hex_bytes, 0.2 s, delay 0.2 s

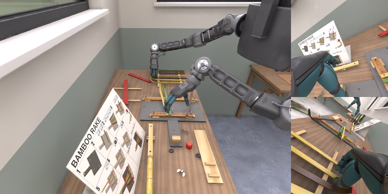R 78 618 1289, 0 100 0, -8 0 -100, 17, tips 15 31 124, 24 63 125, 7 63 125, -10 40 66. L 151 488 688, 0 100 0, 95 0 31, 96, tips 15 12 123, 21 -106 124, 4 -106 125, -13 -107 122. Base. Camera 650, 0 54 84, 100 0 0

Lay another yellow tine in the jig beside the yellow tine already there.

8047FD88B800800800E398008368008007BF8008007B3800800800800800800800800800800000800800800800800800800800800800800800800800800
